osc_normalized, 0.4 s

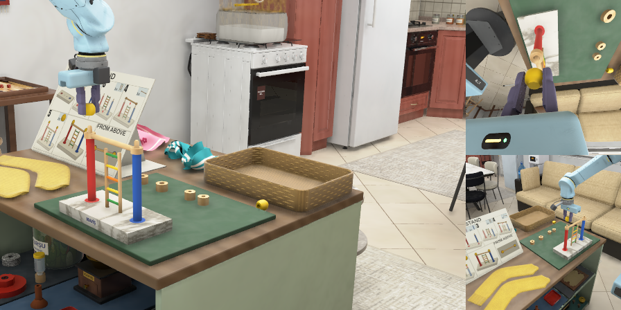R 544 110 1016, 0 0 -100, 100 3 0, 26. Camera -306 -1060 1311, 72 64 -27, 67 -74 3

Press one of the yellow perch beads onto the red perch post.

[0.002, 0.006, -0.110, -0.009, -0.011, -0.001, 1.00]
